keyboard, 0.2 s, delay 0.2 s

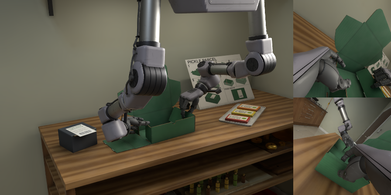R 176 463 1319, -26 95 -16, -81 -30 -50, 1, tips 14 42 123, 23 72 125, 5 44 66, -12 41 59, -27 39 54. L -25 452 1212, 83 22 51, 54 -10 -84, 22, tips 18 -21 124, 23 -72 125, 5 -43 73, -11 -41 65, -27 -38 58. Base. Camera 525, -1 27 96, 100 3 0

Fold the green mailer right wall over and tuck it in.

R> d1 f1 k2 j4 x1 thumb 1 1 -1 index 0 -2 -1 middle 0 0 -1 ring 0 0 -1 L> z3
